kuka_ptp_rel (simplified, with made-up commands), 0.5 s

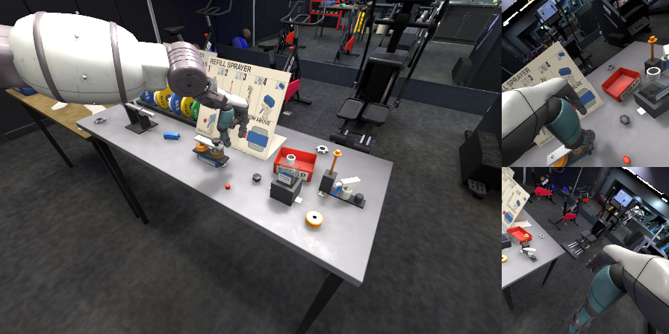R joints 80 106 -16 126 -79 80 -148, 479 -459 1271, 0 1 -100, 100 -1 0, 119, tips 21 -14 152, 30 130 154, 6 130 155. L joints 140 57 -116 112 74 -47 40, 750 214 997, 0 0 -100, -92 38 0, 24, tips 22 -27 153, 22 -89 155, 9 -54 93. Torso joints 414. Base. Head 15 42. Camera 225 21 1373, 72 19 -67, 26 -97 0

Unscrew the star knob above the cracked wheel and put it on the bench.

R: PTP_REL {A1 0.12, A2 0.09, A3 -0.65, A4 0.11, A5 -0.14, A6 -0.34, A7 -0.04}
L: PTP_REL {A1 -3.55, A2 2.97, A3 3.18, A4 -9.78, A5 23.36, A6 2.31, A7 -41.12}
L: GRIP(24.1)
SET_torso({t1 2.2})
